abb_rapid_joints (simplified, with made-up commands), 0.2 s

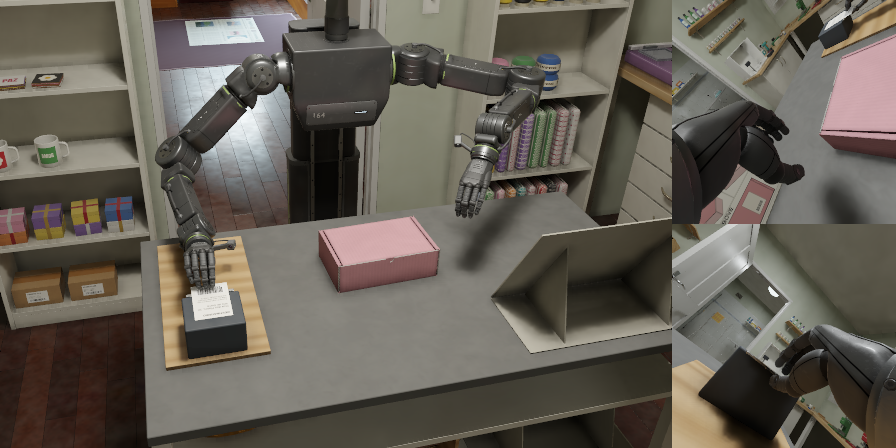R joints 10 51 -19 86 85 15 -34, 620 -405 90, 85 1 -53, 53 1 85, 10, tips 13 28 104, 18 52 105, 4 50 105, -11 47 103, -23 51 92. L joints 81 63 -84 110 78 -42 10, 547 192 164, 13 -12 -98, -76 62 -18, 44, tips 13 -11 104, 18 -67 105, 4 -67 105, -11 -68 102, -23 -70 92. Torso joints 752. Base. Camera 1842 -432 975, -83 20 -52, 23 97 1
T_ROB_R: MoveAbsJ [9.8,50.9,-19.1,86.3,85.1,15.2,-33.7], v10, fine, tool0;
T_ROB_R: g_MoveTo 9.7;
T_ROB_R: Set_thumb [13.1,28.5,104.5];
T_ROB_R: Set_index [17.7,52.0,105.0];
T_ROB_R: Set_middle [3.6,49.6,105.0];
T_ROB_R: Set_ring [-10.6,47.5,102.5];
T_ROB_R: Set_little [-23.0,51.2,91.8];
T_ROB_L: MoveAbsJ [80.5,63.5,-83.9,109.5,78.4,-42.2,9.6], v10, fine, tool0;
T_ROB_L: g_MoveTo 43.9;
T_ROB_L: Set_thumb [12.7,-10.9,104.2];
T_ROB_L: Set_index [18.0,-67.5,105.5];
T_ROB_L: Set_middle [3.5,-67.3,105.2];
T_ROB_L: Set_ring [-10.7,-68.1,102.3];
T_ROB_L: Set_little [-23.3,-69.7,91.7];
Set_torso [751.6];
Set_base [0.0,0.0,0.0];

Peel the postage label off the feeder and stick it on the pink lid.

T_ROB_R: g_MoveTo 2.7;
T_ROB_R: Set_thumb [12.1,32.5,104.5];
T_ROB_R: Set_index [17.7,48.0,105.0];
T_ROB_R: Set_middle [3.6,45.6,104.9];
T_ROB_R: Set_ring [-10.6,43.2,102.5];
T_ROB_R: Set_little [-23.0,46.2,91.8];
T_ROB_L: g_MoveTo 44.0;
T_ROB_L: Set_thumb [13.3,-10.3,104.4];
T_ROB_L: Set_index [17.6,-67.3,104.8];
T_ROB_L: Set_ring [-10.7,-67.5,102.3];
T_ROB_L: Set_little [-23.2,-69.2,91.6];
Set_base [0.0,-0.2,0.0];
